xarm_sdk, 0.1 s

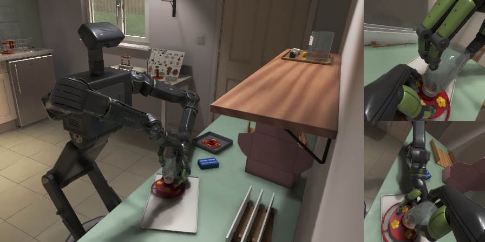R 413 -22 143, 0 0 -100, 24 97 0, 47, tips 13 17 124, 21 78 125, 4 79 125, -13 71 122, -27 74 109. L 417 -11 42, -23 -77 -60, -96 29 -1, 36, tips 16 -11 125, 15 -82 125, 6 -43 74, -10 -40 66, -22 -39 59. Base. Camera 945 -851 741, -46 80 -39, 86 51 4
right.set_servo_cartesian([413.1, -21.7, 142.7, -179.9, 0.2, 165.9])
right.set_gripper_position(419)
right.move_thumb(13.4, 16.6, 124.0)
right.move_index(20.8, 78.3, 125.4)
right.move_middle(3.9, 79.5, 125.3)
right.move_ring(-13.1, 71.1, 121.7)
right.move_little(-27.5, 74.1, 109.2)
left.set_servo_cartesian([416.8, -11.4, 41.6, -179.5, -53.5, -107.3])
left.set_gripper_position(319)
left.move_thumb(16.4, -11.5, 124.6)
left.move_index(15.1, -81.7, 124.9)
left.move_middle(6.4, -43.3, 74.3)
left.move_ring(-9.7, -40.0, 66.4)
left.move_little(-21.6, -39.2, 59.4)
base.move(0.0, 0.0, 0.0)

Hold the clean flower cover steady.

right.set_servo_cartesian([412.1, -20.7, 140.9, -179.9, 0.2, 160.9])
right.set_gripper_position(286)
right.move_thumb(18.3, 57.4, 110.1)
right.move_index(20.5, 54.4, 120.3)
right.move_middle(5.6, 62.0, 120.5)
right.move_ring(-12.7, 69.4, 121.4)
right.move_little(-27.4, 74.0, 109.2)
left.set_servo_cartesian([415.1, -9.2, 24.5, -180.4, -52.0, -106.3])
left.set_gripper_position(318)
left.move_thumb(0.4, -11.6, 121.8)
left.move_index(12.1, -82.4, 124.8)
left.move_middle(6.5, -43.1, 73.8)
left.move_ring(-9.7, -39.9, 66.4)
left.move_little(-21.4, -39.2, 59.5)
base.move(-0.1, 0.1, 0.0)
